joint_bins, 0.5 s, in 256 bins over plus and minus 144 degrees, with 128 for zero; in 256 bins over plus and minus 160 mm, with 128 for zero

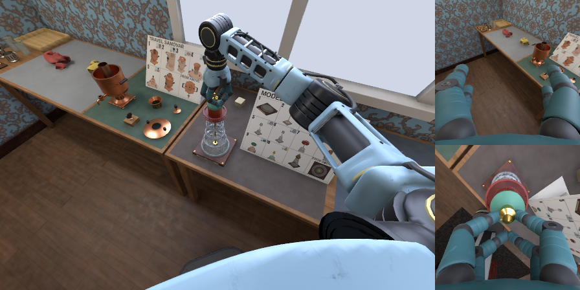R joints 75 23 -59 66 65 -105 117, 588 -172 314, 2 -2 -100, 14 -99 2, 16, tips 17 -16 130, 19 16 131, -19 5 128, -19 -5 128. L joints -10 51 51 127 56 -74 102, 471 501 508, 91 16 -38, 17 -98 0, 112, tips 19 66 131, 19 -66 131, -19 -66 131, -19 66 131. Torso joints 792. Base. Head -18 54. Camera 124 -21 722, 56 -18 -81, -31 -95 0

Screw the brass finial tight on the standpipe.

128 128 128 127 128 128 126 44 128 109 136 129 157 143 128 150 141 128 107 141 128 128 128 128 128 128 128 255 128 128 128 128 128 128 128 128 128 128 128 128 128 128 128 128 128 128
